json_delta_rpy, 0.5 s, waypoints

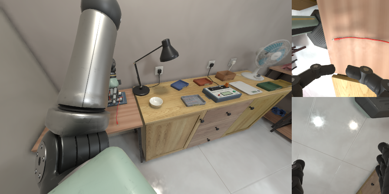R 323 -411 -5, 0 0 -100, 0 100 0, 126, tips 0 -75 145, 23 74 147, 0 74 147, -23 74 147. L 319 549 139, -22 -35 -91, 63 66 -41, 16, tips 0 18 129, 23 -102 129, 0 -16 131, -23 -103 129. Base. Head 45 38. Camera 114 61 552, 55 56 -62, 71 -71 0

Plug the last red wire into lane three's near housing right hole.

{"right": {"position": {"x": -0.1, "y": 0.3, "z": 0.2}, "rotation": {"roll": -0.1, "pitch": -0.1, "yaw": 0.0}}, "left": {"position": {"x": -25.0, "y": -21.9, "z": -28.2}, "rotation": {"roll": 6.9, "pitch": 21.1, "yaw": 50.4}, "thumb": {"thumb_x": 0.0, "thumb_y": 0.1, "thumb_z": 0.1}, "index": {"index_x": 0.0, "index_y": 0.0, "index_z": -0.1}, "middle": {"middle_x": 0.0, "middle_y": -0.1, "middle_z": -0.1}, "ring": {"ring_x": 0.0, "ring_y": -0.3, "ring_z": -0.3}}}
